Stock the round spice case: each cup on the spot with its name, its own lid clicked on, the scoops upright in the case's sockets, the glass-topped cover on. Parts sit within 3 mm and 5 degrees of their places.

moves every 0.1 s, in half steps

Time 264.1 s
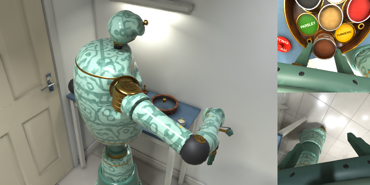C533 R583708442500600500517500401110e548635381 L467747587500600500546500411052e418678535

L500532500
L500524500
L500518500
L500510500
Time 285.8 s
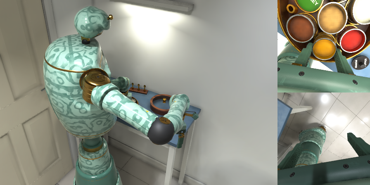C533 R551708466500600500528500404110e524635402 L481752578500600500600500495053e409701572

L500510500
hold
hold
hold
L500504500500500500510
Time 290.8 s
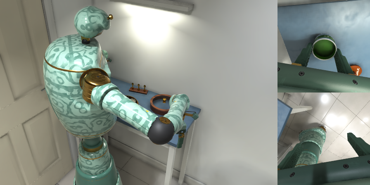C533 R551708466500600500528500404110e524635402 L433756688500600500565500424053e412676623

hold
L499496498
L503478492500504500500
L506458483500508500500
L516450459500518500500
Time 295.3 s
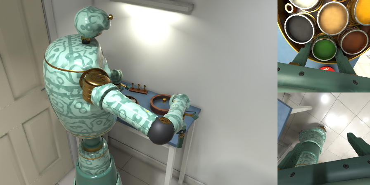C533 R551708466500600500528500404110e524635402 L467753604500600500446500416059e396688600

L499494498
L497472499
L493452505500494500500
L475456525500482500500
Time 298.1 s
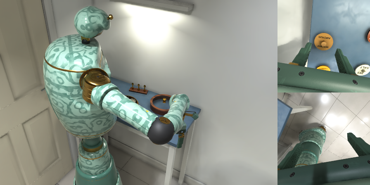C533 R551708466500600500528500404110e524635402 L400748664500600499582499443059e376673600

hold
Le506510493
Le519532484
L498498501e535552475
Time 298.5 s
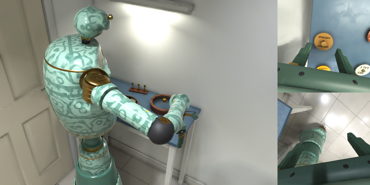C533 R551708466500600500528500404110e524635402 L400748664501600499582499443059e378676598

L498498501501500502500e548558475
Le556554478
Le564552481
L499502498e568548486
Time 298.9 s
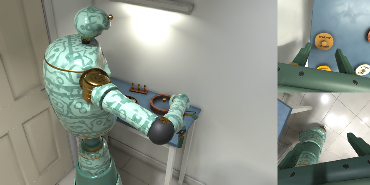C533 R551708466500600500528500404110e524635402 L400748664500600500582500443059e389688593

Le563538490
hold
hold
Le506504500
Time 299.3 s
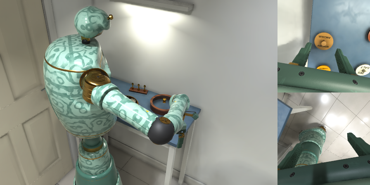C533 R551708466500600500528500404110e524635402 L400748664500600500582500442059e397692592

hold
hold
L500520500500500500470
L500540500
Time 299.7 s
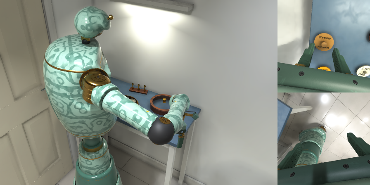C533 R551708466500600500528500404110e524635402 L400751664500600500582500443031e398693592

L500544500
L500536500
L500526500
L502516499
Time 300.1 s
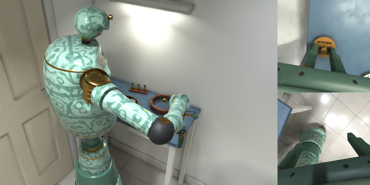C533 R551708466500600500528500404110e524635402 L400758664500600500582500442029e399693593

hold
L500502500
hold
hold
L500498500500500500471
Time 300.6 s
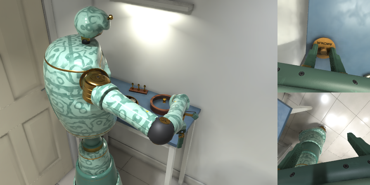C533 R551708466500600500528500404110e524635402 L400759664500600500582500442029e399693593

hold
hold
hold
L499496498
L504476494500502500500
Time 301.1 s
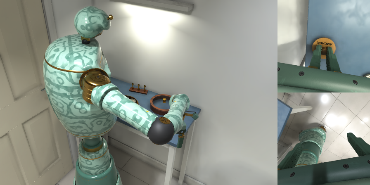C533 R551708466500600500528500404110e524635402 L400758664500600500582500442013e399693593

L516454487500508500500
L540444471500518500500
L564442455500528500500
L577450446497534499500
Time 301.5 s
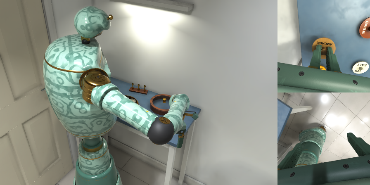C533 R551708466500600500528500404110e524635402 L408747659499600501574501433013e399695587

L586458440497536499500
L588470439497538499500e525516466
L587476442497538499500
L589480441497538499500
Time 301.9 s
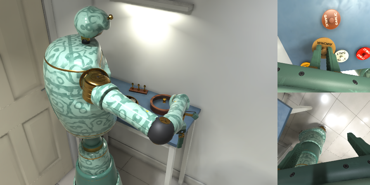C533 R551708466500600500528500404110e524635402 L427740646500600501553500415013e404698579

L588484439498538501500
L590488439498538501500
L588490439499538498500e529512480
L588492439499538498500e533512480
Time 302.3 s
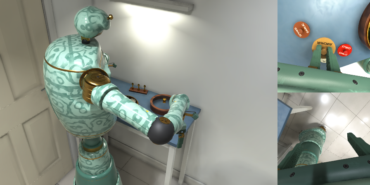C533 R551708466500600500528500404110e524635402 L445737634500600501528501404013e408701575

L588494439497538499500e535510486
L586498440498538501500e535508490
L585500443500538500500e535508490
L587500442499536498500
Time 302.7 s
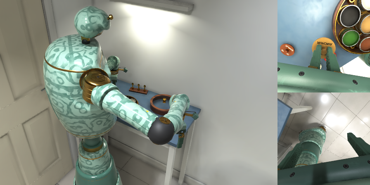C533 R551708466500600500528500404110e524635402 L464736621500600500499500400013e416703572

L588500439499536498500
L586504440500538500500
L581504444500536500500
L570506453497530499500
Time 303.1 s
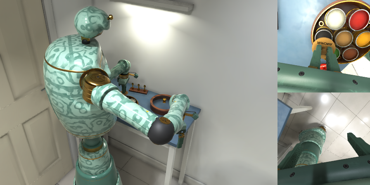C533 R551708466500600500528500404110e524635402 L483737609499600501472501404013e425704572

L552508464497524499500
L529506480
hold
hold
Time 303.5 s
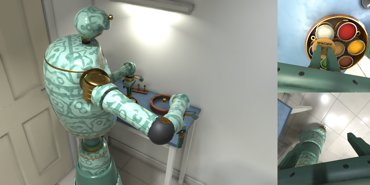C533 R551708466500600500528500404110e524635402 L490738604500600500462500407013e429704573

hold
hold
L483508483
L467520466
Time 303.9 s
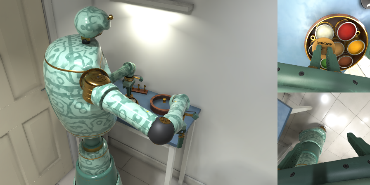C533 R551708466500600500528500404110e524635402 L489739602500600500462500407013e427704572

L460524460
L464524465500502500500
L476522477
L490520491500500500500
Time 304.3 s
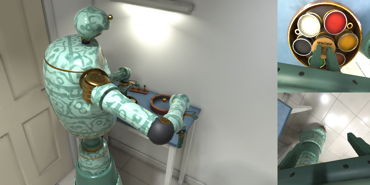C533 R551708465500600500528500404110e524635402 L482744595500600500462500408013e416703570

L497520499
L500520500
L500522500
L500524500
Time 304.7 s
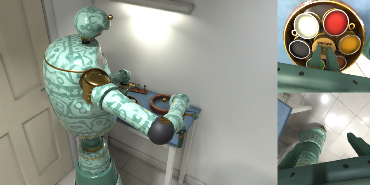C533 R551708465500600500528500404110e524635402 L482748595500600500462500408013e414702571

L498526501
hold
hold
L498508501
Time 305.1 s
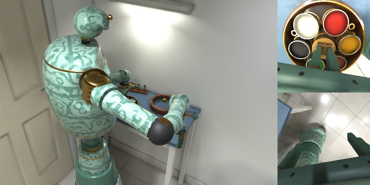C533 R551708465500600500528500404110e524635402 L482748595500600500462500408013e414702572

L498494501
L498492501
hold
hold
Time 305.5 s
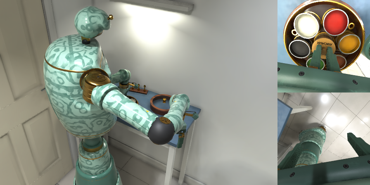C533 R551708466500600500528500404110e524635402 L482747595500600500462500408013e414703571

hold
hold
hold
L500498500
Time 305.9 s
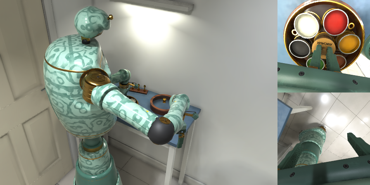C533 R551708466500600500528500404110e524635402 L482747595500600500462500408013e414703571

L500502500
L500508500
L500508500
hold
hold
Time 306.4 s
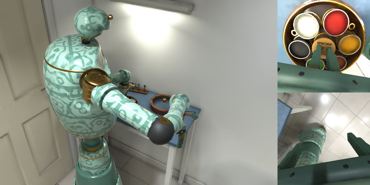C533 R551708466500600500528500404110e524635402 L482748595500600500462500408013e414702571

L498504501500500500516
hold
hold
L499504498
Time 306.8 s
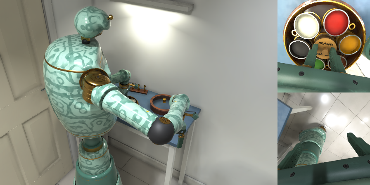C533 R551708466500600500528500404110e524635402 L482748595500600500462500408029e414702572

L499492498
L499472498500502500500
L513462489500510500500
L532468468500522500500
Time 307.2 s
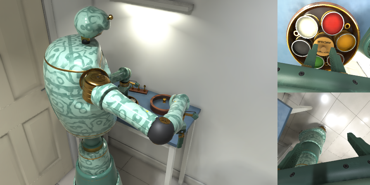C533 R551708466500600500528500404110e524635402 L484742593500600500457500410029e416703570

L547478456501530502500
L554488453500532500500
L554498453500534500500
L553502453500534500500
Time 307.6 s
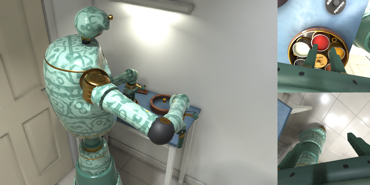C533 R551708466500600500528500404110e524635402 L495741583500600500436500423029e426704568

L551504454500532500500
L552506452500532500500
L552510452499532498500
L553514453497532499500
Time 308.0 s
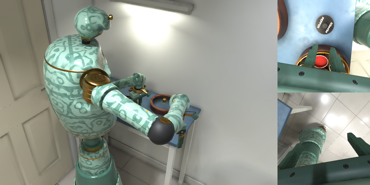C533 R551708466500600500528500404110e524635402 L507742573500600501420500441029e435704570

L547522460498530501500
L535528469500522500500
L520524481499514498500
L508510493
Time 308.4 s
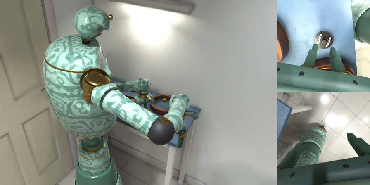C533 R551708466500600500528500404110e524635402 L513747567499600500412500453029e442703573

hold
L500500500
hold
hold
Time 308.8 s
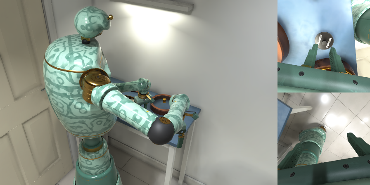C533 R551708466500600500528500404110e524635402 L513747567500600500412500453029e442703573

L499520498
L499540496
L499544498
L500536500
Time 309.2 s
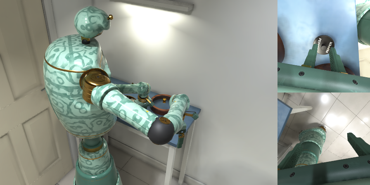C533 R551708466500600500528500404110e524635402 L513755566500600500412500453029e442702575

L500526500
L499516498
L499508498
hold
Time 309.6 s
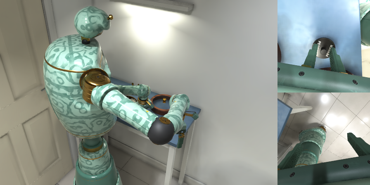C533 R551708466500600500528500404110e524635402 L513758566500600500412500453029e442702577

hold
hold
hold
L498498501
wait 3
L500500500500500500471
hold
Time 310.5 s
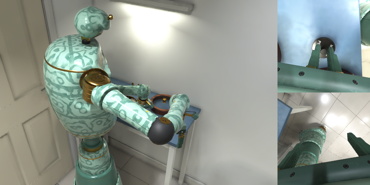C533 R551708466500600500528500404110e524635402 L513758566500600500412500453014e442702577

hold
hold
L498486501
L497464503
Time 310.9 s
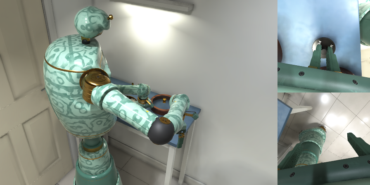C533 R551708466500600500528500404110e524635402 L513756567500600500412500453013e442702577

L490442513500498500500
L479424528500494500500
L467422547501492502500
L456434563501490502500
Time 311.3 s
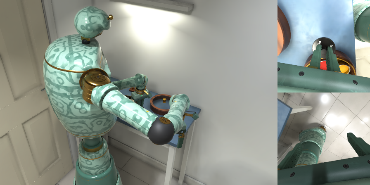C533 R551708466500600500528500404110e524635402 L508741574501600499414500449013e438703574

L449456576501488502500
L443476585501488502500
L440492588501486502500
L441500586501486502500
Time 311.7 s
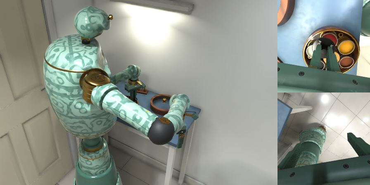C533 R551708466500600500528500404110e524635402 L496736592500600499419500441013e430703576

L449504576501488502500
L460508561502492499500
L472508539502494499500
L488502518
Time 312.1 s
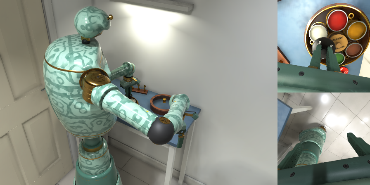C533 R551708466500600500528500404110e524635402 L488738603500600500423500436013e422702582

hold
hold
hold
L488510513
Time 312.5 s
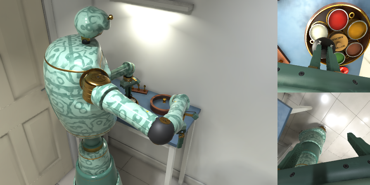C533 R551708466500600500528500404110e524635402 L488738603500600500423500436013e421702583

L477520529
L473526534e473492513
L476524531
L482522520
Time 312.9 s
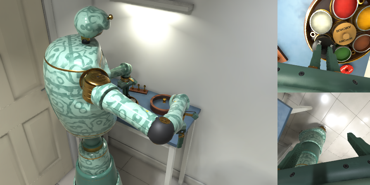C533 R551708466500600500528500404110e524635402 L483743610500600500423500436013e416700586

L490520508
L499518503
L500518500
L500522500
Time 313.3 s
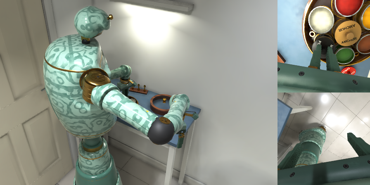C533 R551708466500600500528500404110e524635402 L483748610500600500423500436013e415700586

L499526498
L497526499
hold
L497522499499500503500
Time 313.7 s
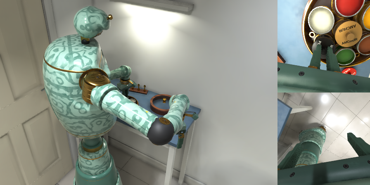C533 R551708465500600500528500404110e524635402 L483748610501600500423501436013e414700587

hold
hold
L497508499
L497494499
L497492499
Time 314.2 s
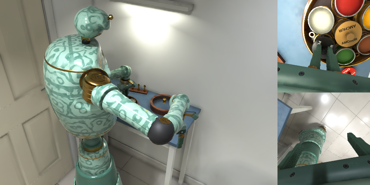C533 R551708466500600500528500404110e524635402 L483748610500600500423500436013e414700587

hold
hold
hold
hold
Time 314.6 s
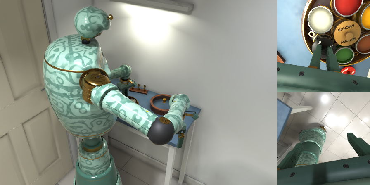C533 R551708465500600500528500404110e524635402 L482747610500600500423500436013e414700587

L501504502
L500510500
hold
hold
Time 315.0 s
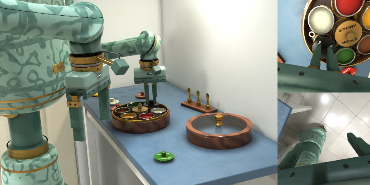C517 R472583465500600500464500407110e412511430 L506624621500600500400500497013e438576644

hold
L500504500499500502516
hold
L497504501500500500500
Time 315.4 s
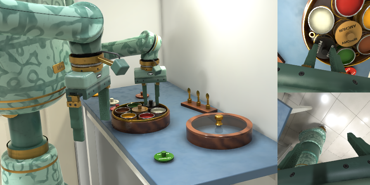C517 R472584465500600500464500407110e412511430 L506624621500600500400500497029e438576644

L497504501
L498492499
L498470496e502504489
L502458473e509508473
